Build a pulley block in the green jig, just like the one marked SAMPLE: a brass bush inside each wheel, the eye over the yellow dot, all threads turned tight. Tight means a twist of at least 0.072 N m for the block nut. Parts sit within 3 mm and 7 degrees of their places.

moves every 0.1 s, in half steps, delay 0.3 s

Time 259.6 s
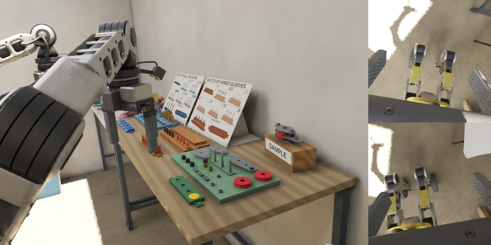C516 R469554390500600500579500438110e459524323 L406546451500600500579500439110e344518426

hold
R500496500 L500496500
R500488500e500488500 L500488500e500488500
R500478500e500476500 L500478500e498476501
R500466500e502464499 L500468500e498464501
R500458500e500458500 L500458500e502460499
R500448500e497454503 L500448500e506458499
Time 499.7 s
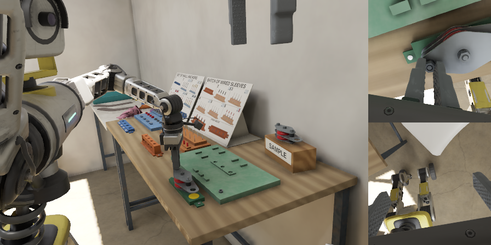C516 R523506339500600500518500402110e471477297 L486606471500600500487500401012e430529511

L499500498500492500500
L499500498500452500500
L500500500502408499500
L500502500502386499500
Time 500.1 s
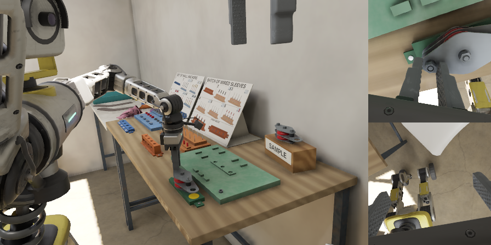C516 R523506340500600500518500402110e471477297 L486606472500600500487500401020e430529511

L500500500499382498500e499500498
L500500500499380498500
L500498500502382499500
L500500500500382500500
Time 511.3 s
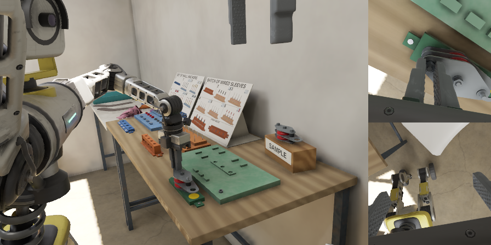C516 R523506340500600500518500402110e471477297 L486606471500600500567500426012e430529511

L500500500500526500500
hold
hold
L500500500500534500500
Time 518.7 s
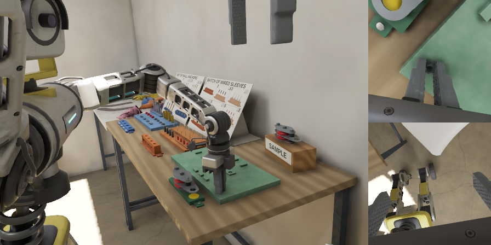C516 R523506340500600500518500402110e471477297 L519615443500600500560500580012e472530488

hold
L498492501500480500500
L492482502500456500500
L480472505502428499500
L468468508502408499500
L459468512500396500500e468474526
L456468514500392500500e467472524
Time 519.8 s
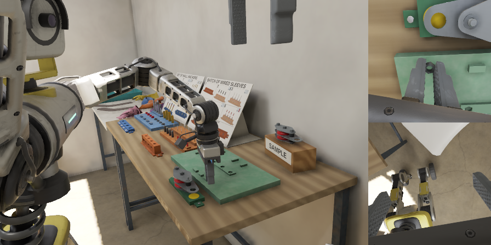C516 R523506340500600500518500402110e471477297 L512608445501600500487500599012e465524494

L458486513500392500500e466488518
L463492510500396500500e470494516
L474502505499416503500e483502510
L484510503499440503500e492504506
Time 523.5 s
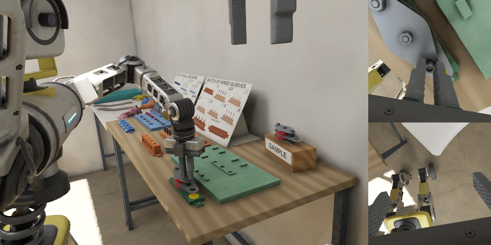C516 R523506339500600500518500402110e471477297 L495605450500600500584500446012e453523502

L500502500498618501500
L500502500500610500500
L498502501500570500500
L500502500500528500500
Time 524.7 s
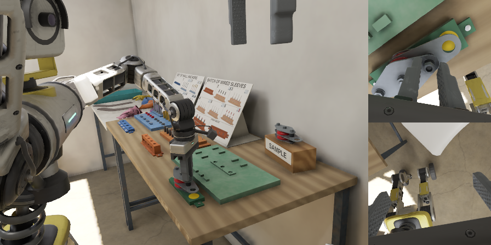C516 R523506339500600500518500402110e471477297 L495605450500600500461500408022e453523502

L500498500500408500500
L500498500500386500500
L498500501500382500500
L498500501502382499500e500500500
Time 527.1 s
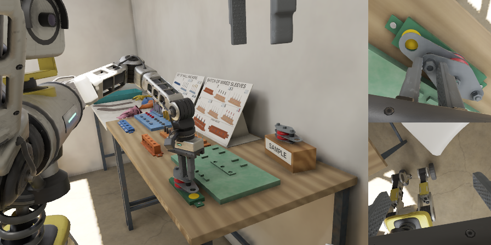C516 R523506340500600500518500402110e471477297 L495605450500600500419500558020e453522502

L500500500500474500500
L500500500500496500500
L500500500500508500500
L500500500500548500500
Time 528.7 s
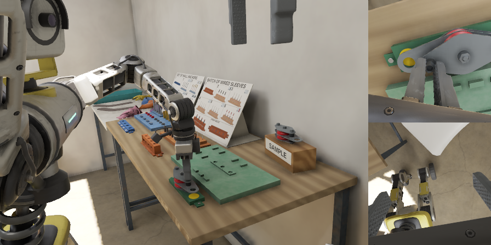C516 R523506339500600500518500402110e471477297 L495605450500600500507500600012e453522502

L500500500501618502500e502498499
L500500500500618500500
L500500500498618501500
L500500500500620500500e500498500
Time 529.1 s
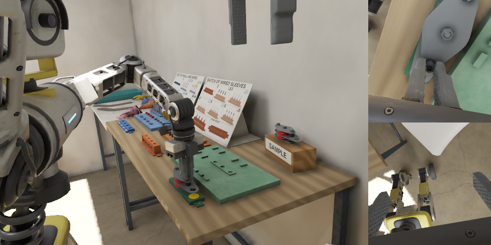C516 R523506339500600500518500402110e471477297 L495605450500600500586500550012e453522502

L500500500500620500500
L500500500501618502500
L500500500501618502500e502498499
L500500500500618500500
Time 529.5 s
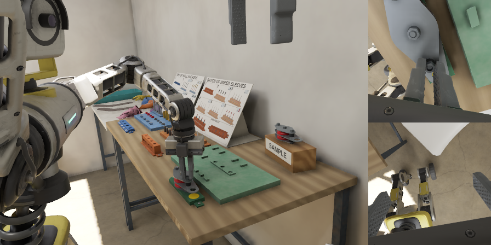C516 R523506340500600500518500402110e471477297 L495605450500600500597500477012e453522502

L500500500500618500500
L500500500501618502500e502498499
L500500500501612502500
L500500500500570500500
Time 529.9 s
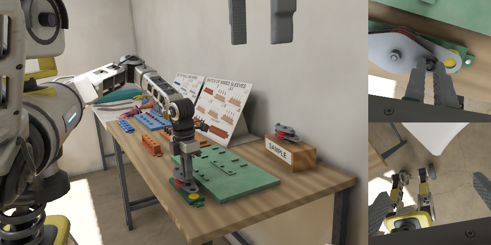C516 R523506339500600500518500402110e471477297 L495605450500600500535500406012e453522502

L500500500500526500500
hold
hold
L500500500500500500510
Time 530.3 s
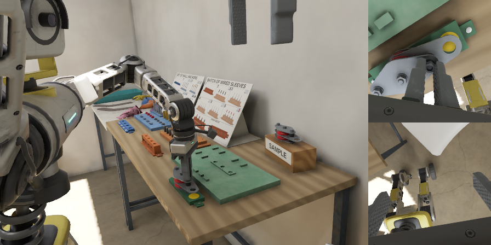C516 R523506339500600500518500402110e471477297 L495605450500600500463500407012e453522502

L500500500500500500508
hold
hold
L500500500500492500500
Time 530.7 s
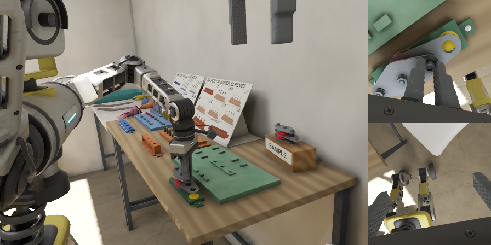C516 R523506339500600500518500402110e471477297 L495605450500600500461500408022e453522502

L500500500500452500500e500496500
L498500501500408500500
L500500500499386498500
L500500500499382498500e496498502
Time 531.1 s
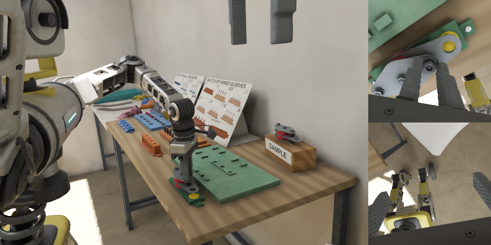C516 R523506340500600500518500402110e471477297 L495605450500600500463500407020e453522502

L500500500500382500500
L500500500500382500500
L500500500500380500500e500500500
L500500500500380500500
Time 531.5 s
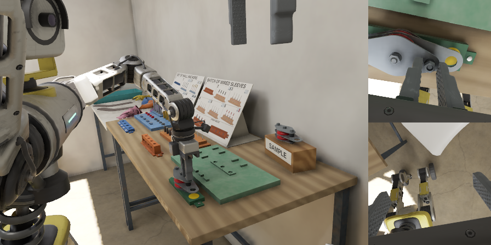C516 R523506340500600500518500402110e471477297 L495605450500600500547500412020e453522502

L500500500502382499500
L500500500502382499500e500498500
L500500500499382498500
L500500500499382498500
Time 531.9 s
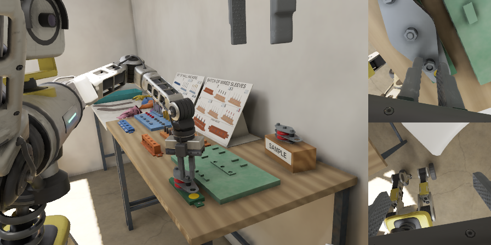C516 R523506340500600500518500402110e471477297 L495605450500600500598500479020e453522502

L499500498500382500500e502498499
L500500500500382500500
L500500500502382499500
L500500500502382499500e502498499
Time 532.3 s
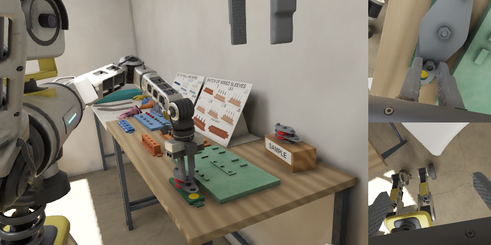C516 R523506340500600500518500402110e471477297 L495605450500600500579500562020e453523502

L500500500500382500500
L500500500500380500500
L500500500500380500500e500498500
L502500499502382499500
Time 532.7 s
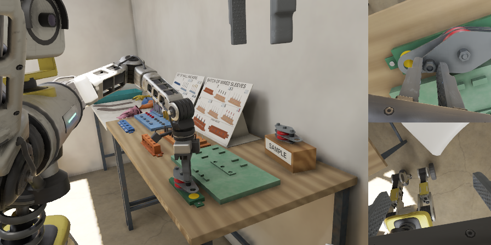C516 R523506340500600500518500402110e471477297 L495605450500600500504500600020e453523502

L502500499502382499500
L500500500500382500500e498500501
L499500503499382498500
L500500500502390499480
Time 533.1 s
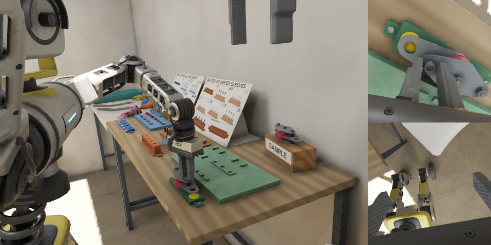C516 R523506340500600500518500402110e471477297 L495605450500600500433500575020e453522502

L500500500500430500500
L500500500500474500500
hold
L500500500500508500500
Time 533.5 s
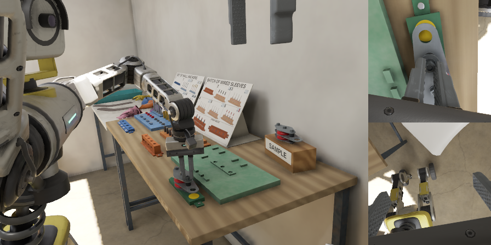C516 R523506340500600500518500402110e471477297 L495605450500600500400500492012e453523502

L500500500500548500500e500494500
L500500500500592500500
L500500500500614500500
L500500500500618500500e503498497
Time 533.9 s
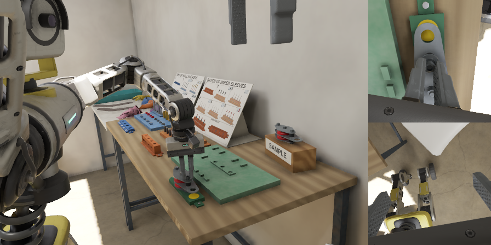C516 R523506340500600500518500402110e471477297 L495605450500600500400500493012e453523502

L500500500500618500500
L499500498500618500500
L499500498501618502500e502498499
L500500500499620503500
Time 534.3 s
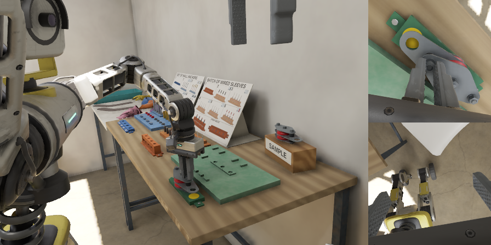C516 R523506340500600500518500402110e471477297 L495605450500600500420500561012e453523502

L500500500499620503500
L500500500498618501500e498496501
L499500498500618500500
L499500498500618500500
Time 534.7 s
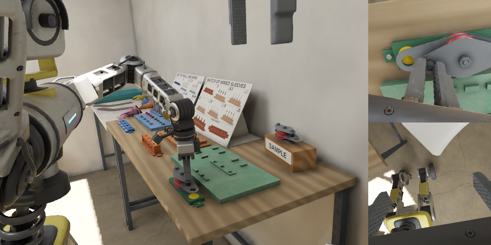C516 R523506340500600500518500402110e471477297 L495605450500600500496500600012e453523502

L500500500498618501500
L500500500499618503500e500498500
L500500500501618502500
L500500500500620500500e503496497
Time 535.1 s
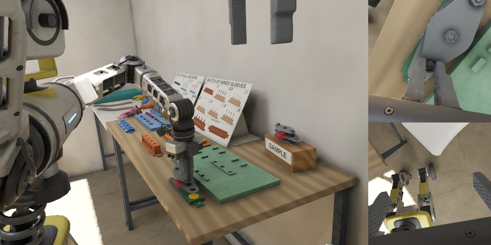C516 R523506340500600500518500402110e471477297 L495605450500600501580499559012e453522502

L498500501498620501500
L498500501498618501500
L500500500501618502500e502498499
L500500500501618502500
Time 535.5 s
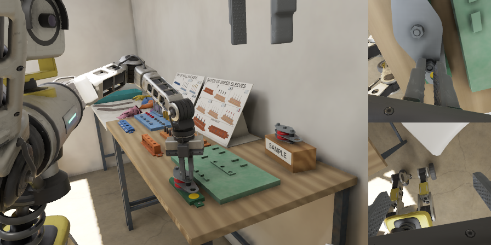C516 R523506339500600500518500402110e471477297 L495605450500600500597500476012e453522502

L500500500501618502500
L500500500500618500500e500498500
L500500500500618500500
L500500500500612500500
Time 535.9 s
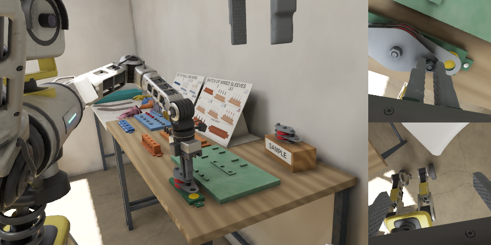C516 R523506339500600500518500402110e471477297 L495605450500600500554500416012e453522502

L500500500501570502500
L500500500500526500500
hold
hold
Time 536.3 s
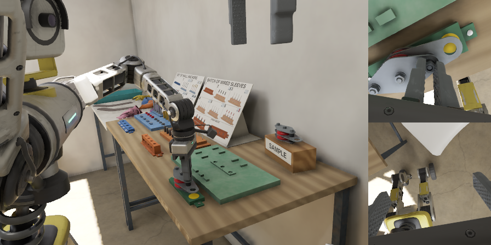C516 R523506340500600500518500402110e471477297 L495605450500600500466500406012e453523502

L500500500500500500510
L500500500500500500508
hold
hold
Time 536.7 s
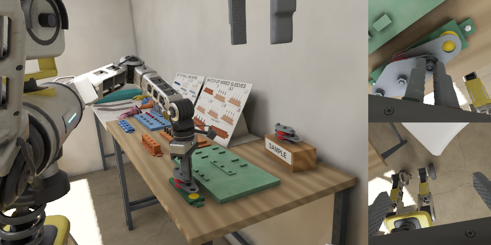C516 R523506340500600500518500402110e471477297 L495605450500600500461500408012e453523502

L500500500500492500500
L500500500500452500500e503494497
L500500500500408500500
L500500500500386500500
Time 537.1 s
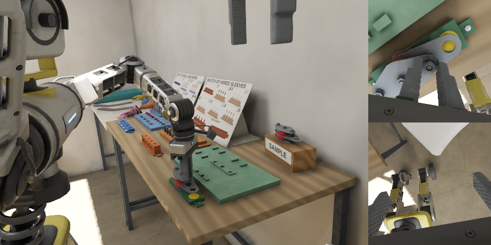C516 R523506339500600500518500402110e471477297 L495605450500600500462500408020e453523502

L498500501500382500500e500500500
L500500500500382500500
L500500500502382499500
L500500500502382499500e502500499
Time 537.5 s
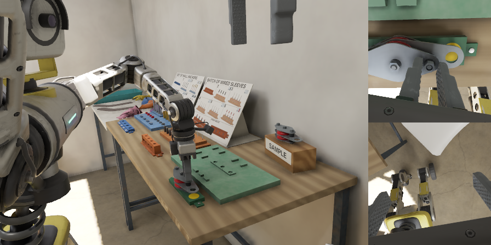C516 R523506339500600500518500402110e471477297 L495605450500600500516500401020e453523502

L500500500499382498500
L500500500499380498500e501498497
L500500500500380500500
L500500500500382500500
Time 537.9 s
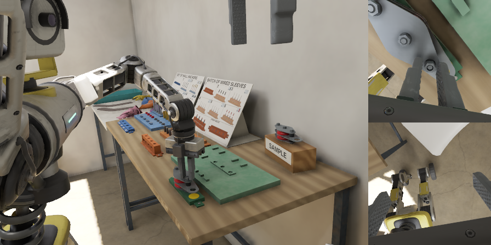C516 R523506340500600500518500402110e471477297 L495605450500600501591500458020e453522502

L500500500500382500500e500500500
L500500500502382499500
L502500499502382499500
L499500498499382498500e498502501
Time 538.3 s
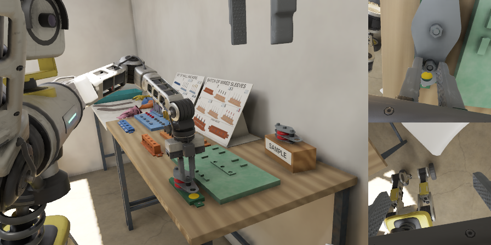C516 R523506339500600500518500402110e471477297 L495605450500600500594500533020e453523502

L500500500499382498500
L500500500502382499500
L500500500502380499500e502498499
L500500500500380500500
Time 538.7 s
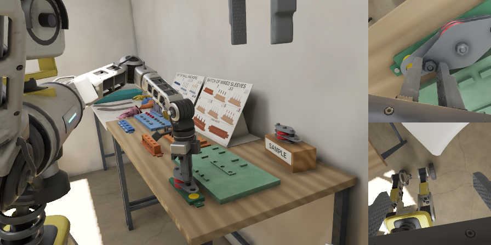C516 R523506340500600500518500402110e471477297 L495605450500600500525500597020e453523502

L500500500500382500500e500498500
L500500500500382500500
L500500500502382499500
L500500500502382499500e502500499
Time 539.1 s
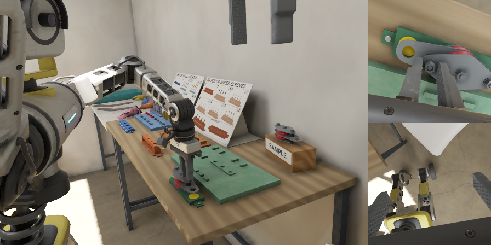C516 R523506339500600500518500402110e471477297 L495605450500600500451500587020e453523502

L500500500499390498480
L500500500499430498500
L500500500500474500500
hold
